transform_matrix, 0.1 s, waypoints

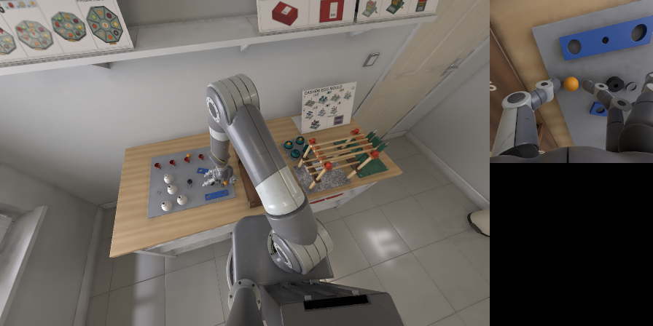R 458 232 36, 0 0 -100, 8 100 0, 39, tips 0 -33 176, 30 125 157, 0 30 178, -30 124 157. Base. Head -5 57. Camera 10 151 923, 54 -4 -84, -8 -100 0
matrix: -0.996 0.085 0.002 0.458 0.085 0.996 -0.002 0.232 -0.002 -0.002 -1.000 0.036; gripper: 0.039; thumb: 0.000 -0.033 0.176; index: 0.030 0.125 0.157; middle: 0.000 0.030 0.178; ring: -0.030 0.124 0.157
base: 0.000 0.000 0.000
head: -0.081 0.997

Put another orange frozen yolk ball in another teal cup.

matrix: -0.996 0.085 0.004 0.458 0.085 0.996 0.003 0.232 -0.004 0.003 -1.000 0.036; gripper: 0.031; thumb: 0.000 -0.028 0.176; index: 0.030 0.124 0.157; middle: 0.000 0.027 0.178
base: 0.000 0.000 -0.001
head: -0.066 0.988
